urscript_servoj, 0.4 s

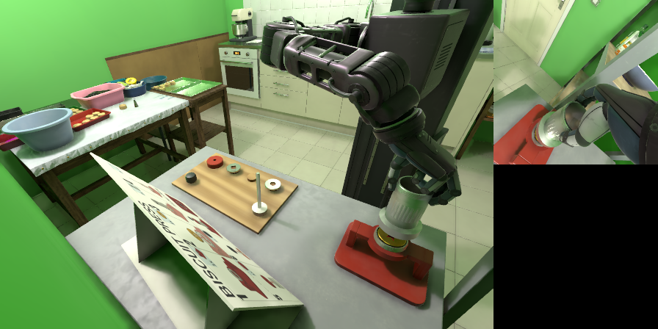R joints 98 0 -97 83 118 -52 -34, 402 206 1045, 0 0 -100, -30 95 0, 45, tips 13 10 105, 20 68 105, 5 68 105, -8 35 47, -18 35 43. Torso joints 696. Base. Camera 789 268 1327, -47 -66 -58, -78 62 -7
servoj([1.7021, 0.0071, -1.6884, 1.4484, 2.0615, -0.9040, -0.5890])
rq_move(113)
set_thumb([0.013, 0.010, 0.105])
set_index([0.020, 0.068, 0.105])
set_middle([0.005, 0.068, 0.105])
set_ring([-0.008, 0.035, 0.047])
set_little([-0.018, 0.035, 0.043])
set_torso([0.696])
set_base([0.000, 0.000, 0.0000])

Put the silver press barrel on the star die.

servoj([1.6528, 0.0004, -1.7124, 1.4369, 2.0306, -0.8864, -0.6012])
rq_move(160)
set_thumb([0.014, 0.032, 0.101])
set_index([0.019, 0.056, 0.104])
set_middle([0.005, 0.056, 0.102])
set_base([0.000, 0.000, -0.0001])
